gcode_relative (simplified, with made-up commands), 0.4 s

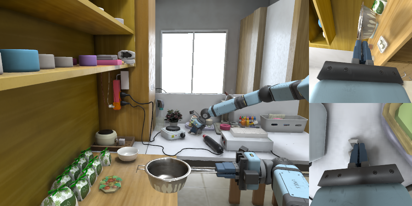R 584 -850 17, 47 -27 -84, -51 -86 0, 2. L 510 83 215, 100 9 -3, -3 0 -100, 4. Camera 596 695 535, 17 -96 -20, -98 -18 0

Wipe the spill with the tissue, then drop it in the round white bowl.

T1 G91 G1 X-18.2 Y-4.6 Z-0.1 A0.0 B0.0 C0.0 S0.0
T2 G91 G1 X0.2 Y1.3 Z0.0 A0.0 B0.0 C0.0 S0.0
